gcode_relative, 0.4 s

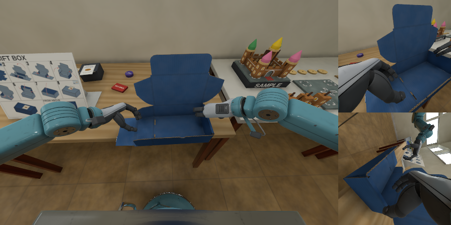R 470 -158 908, 56 1 -83, 3 100 4, 54, tips 15 12 125, 21 81 125, 4 81 125. L 419 132 913, -7 -58 -81, -100 9 2, 42, tips 15 -18 124, 21 -75 126, 4 -76 125. Base. Head 0 52. Camera 165 0 1299, 62 0 -78, 0 -100 0

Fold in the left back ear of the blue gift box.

T1 G91 G1 X-1.3 Y63.3 Z-9.7 A0.1 B19.2 C-4.2 S54.7
T2 G91 G1 X32.3 Y43.7 Z-5.8 A-18.6 B0.5 C7.5 S36.5
T2 M100 (thumb) 0.0 -3.9 -0.5
T2 M100 (index) 0.0 4.1 -0.5
T2 M100 (middle) 0.0 4.5 -0.1
